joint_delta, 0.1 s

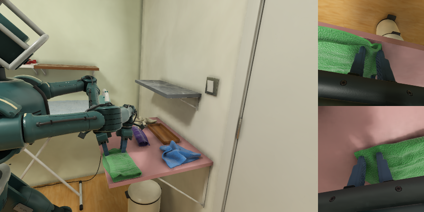R joints 90 -7 -104 60 103 -81 -115, 467 89 19, -12 -1 -99, 0 -100 1, 21. L joints 97 30 -111 123 72 -73 96, 381 84 20, 23 0 -97, 0 100 0, 21. Torso joints 334. Base. Camera 265 -758 490, 41 88 -26, 91 -40 7

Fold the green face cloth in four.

R499505499505498501500494 L497497500501495501506495 B500500500
